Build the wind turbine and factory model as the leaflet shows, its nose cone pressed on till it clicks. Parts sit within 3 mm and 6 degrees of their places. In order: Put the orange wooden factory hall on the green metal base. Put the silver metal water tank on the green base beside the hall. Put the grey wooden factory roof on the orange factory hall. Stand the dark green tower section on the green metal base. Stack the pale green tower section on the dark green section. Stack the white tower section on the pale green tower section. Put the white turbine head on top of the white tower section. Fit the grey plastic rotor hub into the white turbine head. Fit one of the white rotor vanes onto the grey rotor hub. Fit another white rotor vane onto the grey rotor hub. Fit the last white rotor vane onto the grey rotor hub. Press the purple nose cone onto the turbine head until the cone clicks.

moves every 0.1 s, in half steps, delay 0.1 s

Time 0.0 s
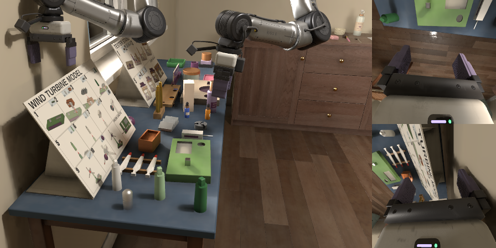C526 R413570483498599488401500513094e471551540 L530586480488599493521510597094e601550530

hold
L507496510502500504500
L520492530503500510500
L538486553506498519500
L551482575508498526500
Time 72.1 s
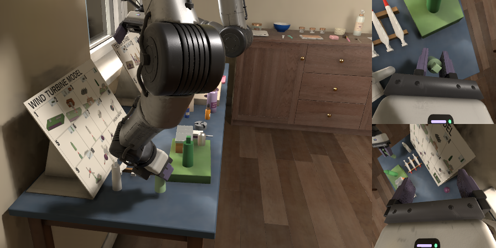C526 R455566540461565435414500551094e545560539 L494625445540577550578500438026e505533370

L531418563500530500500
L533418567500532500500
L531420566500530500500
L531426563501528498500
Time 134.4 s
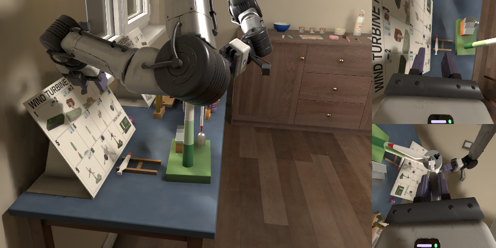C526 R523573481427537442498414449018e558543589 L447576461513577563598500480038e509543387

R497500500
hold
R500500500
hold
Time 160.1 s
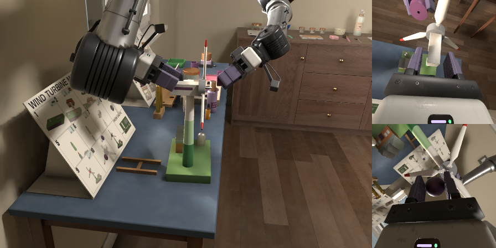C526 R530579480423557472496451413042e581528570 L502577471588547497496500400048e473545392

L517510500
hold
hold
L500500500500500500468
hold
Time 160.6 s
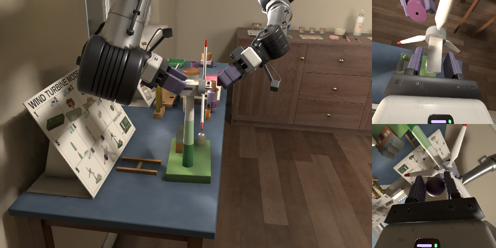C526 R530579480423557472496451413042e581528570 L504579471588548497497500400048e475545392

hold
hold
hold
hold
hold
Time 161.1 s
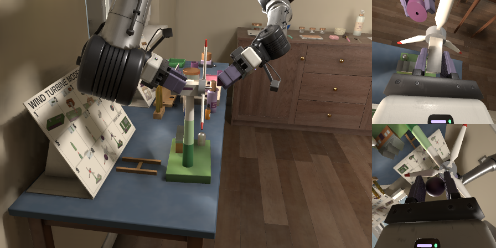C526 R530579480423557472496451413042e581528570 L504579471588548497497500400028e475545392

hold
hold
hold
hold
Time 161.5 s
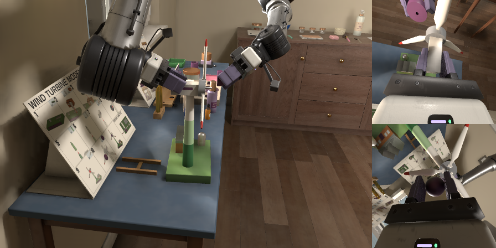C526 R530579480423557472496451413042e581528570 L504579471588548497497500400028e475545392

hold
R498504486
R497510470
R495512456499500502500
R495514454
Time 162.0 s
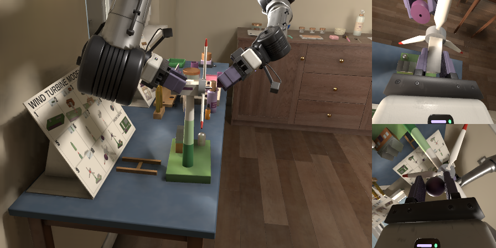C526 R530580476423557472496451413042e580530565 L504579471588548497496500400028e475545392

R494512458
R492510467500500500500
R492506481
R492502494
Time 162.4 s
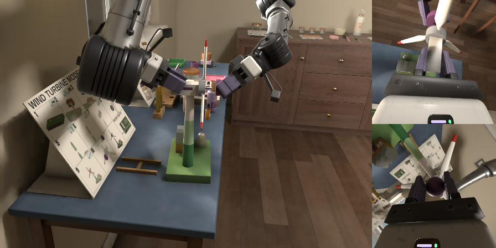C526 R528582468422556472496451413042e578532558 L504579471588548497496500400028e475545392

R494500501
R494500501
R494500501
R493500500
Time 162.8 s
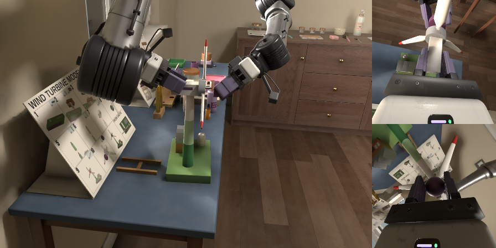C526 R527583468423556472496451413042e578533558 L504579471588548497497500400028e475545392

R494500501
R492500501
R489498502
R482498501
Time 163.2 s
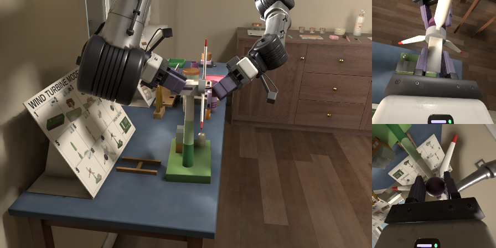C526 R526582468423557471496451413042e578533558 L504579471588548497497500400028e474545392

R477500500
R474500501
R477500500
R480500500500502503500
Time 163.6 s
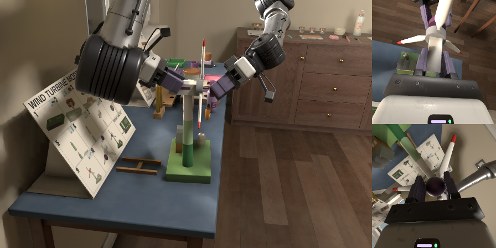C526 R524582468423557471496451413042e577533558 L502578471587548497497500400028e474545392

hold
hold
hold
R490500500
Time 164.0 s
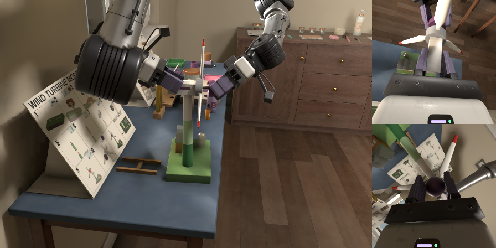C526 R524582468423557471496451413042e577533558 L502578471587548497497500400028e474545392

R501500498
R511500498
R516500499
R521500498
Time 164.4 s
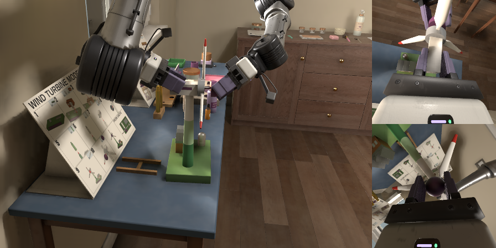C526 R526582468422556472496451413042e577533558 L504579471588548497497500400028e475545392

R524500498
R516500499
hold
R502500501
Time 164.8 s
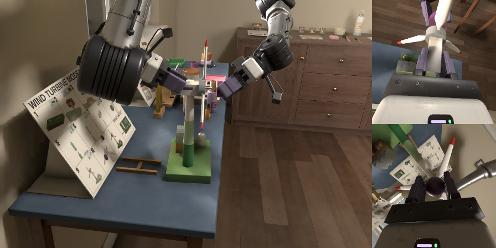C526 R529582468422556472496451413042e578532558 L504579471588548497497500400028e475545392

hold
hold
hold
hold
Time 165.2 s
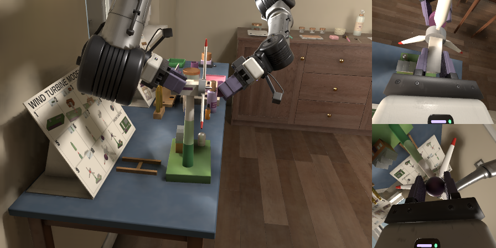C526 R530582468422556472496451413042e578532558 L504579471588548497497500400028e475545392

R494502501500500503500
R489502502499500504500
R487502500
R490500500
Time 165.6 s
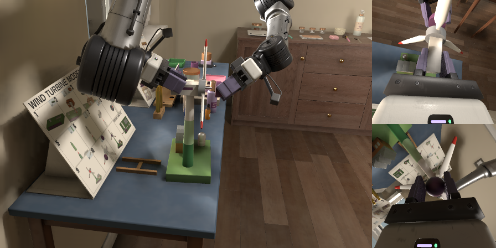C526 R528583468421555472497451413042e577533559 L504579471588548497497500400028e475545392

R492498501
R492500501
R492500501
R490500500
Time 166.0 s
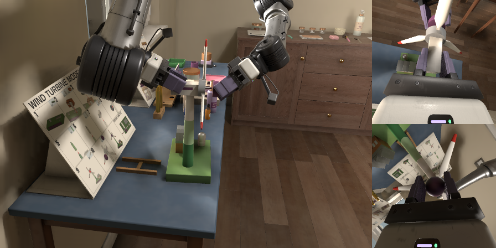C526 R526583469421555472497451413042e577534559 L504579471588548497497500400028e475545392

R487498500
R483500500
R477500500
R473500500500502503500
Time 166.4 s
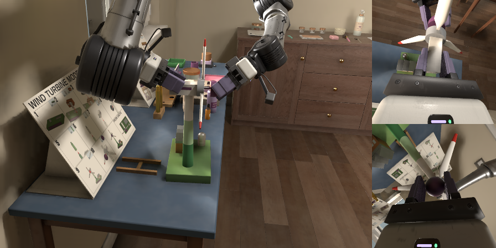C526 R525583469422555471497451413042e577534559 L503578471587548497496500400028e474545392

hold
hold
hold
R490500500
R500500500
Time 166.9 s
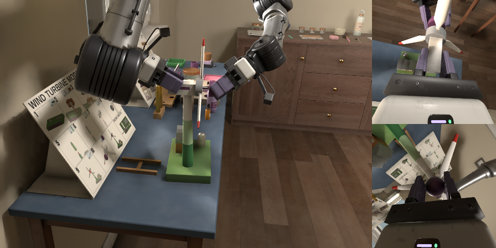C526 R524583469421555472497451413042e576534559 L502578471587549497497500400028e474545392

R511500498
R517500498
R521500498
R523500500
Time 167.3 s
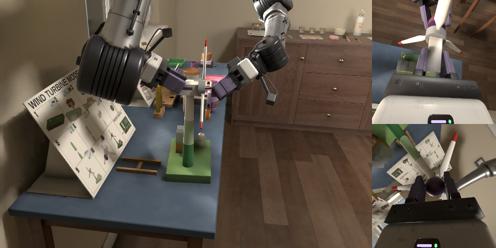C526 R527583468421554472497451413042e577534558 L504579471588548497496500400028e475545392

R516500499
hold
hold
hold
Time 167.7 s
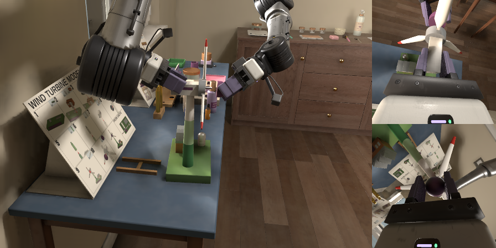C526 R529583468421554472497451413042e577533558 L504579471588548497497500400028e475545392

hold
hold
hold
R496500502
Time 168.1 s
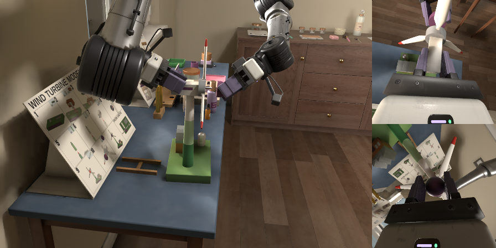C526 R529583468421554472497451413042e577533558 L504579471588548497497500400028e475545392

R492500501500498497500
R489500502
R490500500
R492500501
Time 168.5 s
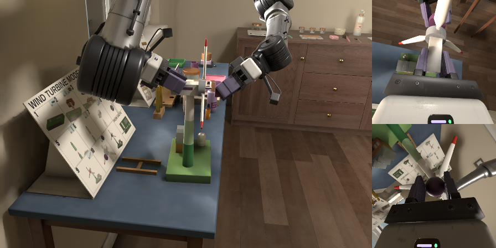C526 R528583468422555471497451413042e577533559 L504579471588548497497500400028e475545392

R490500500
R490500500
R490500500
R487500500
